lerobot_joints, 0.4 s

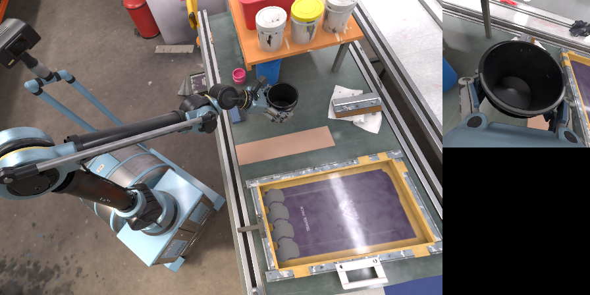R joints -75 0 124 -34 43 41, 518 607 122, 55 61 -58, 75 -67 0, 98. Camera 723 134 893, -35 25 -90, 80 58 -15
{"j1.pos": -75.0, "j2.pos": 0.4, "j3.pos": 123.8, "j4.pos": -33.5, "j5.pos": 43.2, "j6.pos": 41.3, "grip.pos": 81}

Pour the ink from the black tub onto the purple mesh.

{"j1.pos": -74.8, "j2.pos": 0.0, "j3.pos": 123.3, "j4.pos": -33.8, "j5.pos": 42.9, "j6.pos": 41.3, "grip.pos": 66}
